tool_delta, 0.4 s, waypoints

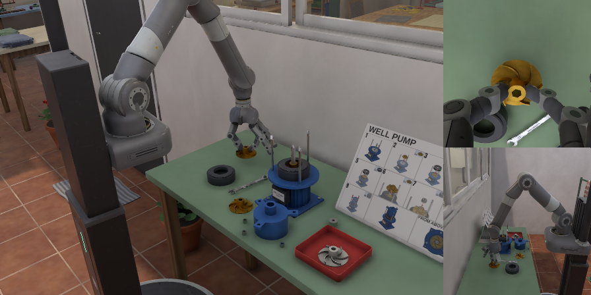R 34 806 1583, 0 100 0, 96 0 -29, 20, tips 0 -23 175, 30 107 171, 0 20 178, -30 104 172. Camera 891, -4 45 89, 100 8 0

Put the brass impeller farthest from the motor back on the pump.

R458543427500500502486t500511496i500497501m500484494r500493504
